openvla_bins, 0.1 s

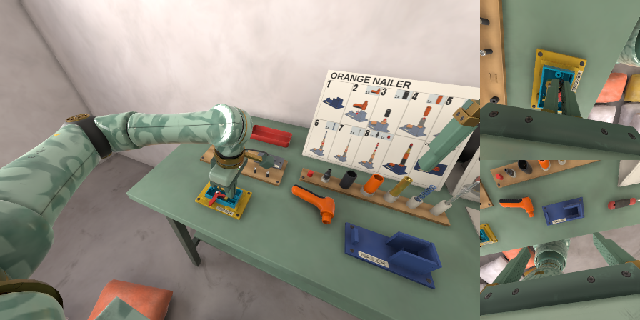R 321 18 228, 0 73 68, 92 27 -29, 110. L -24 86 483, -1 72 69, -42 62 -66, 8. Base. Head 24 43. Camera 449, 0 -73 -69

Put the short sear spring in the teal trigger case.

128 128 128 128 128 128 255 128 129 127 128 128 128 15 128 128 128 128 128
